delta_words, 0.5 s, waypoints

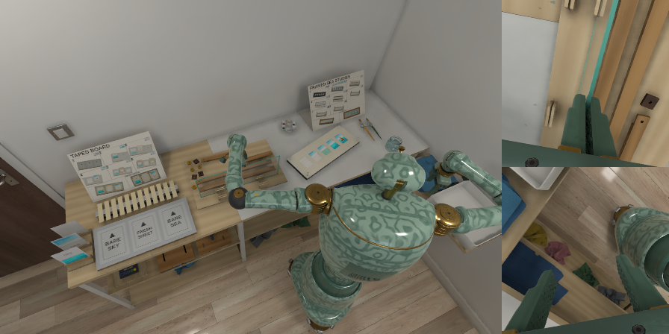R 866 1167 707, 0 100 0, -24 0 -97, 64. L -77 1199 841, 0 100 0, -34 0 94, 3. Base. Camera 1382, -1 82 58, 100 1 0

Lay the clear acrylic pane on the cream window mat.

R tipaway 0 L right 18 up 49 away 15 tipaway 2 tipleft 1 close 3 B500500500
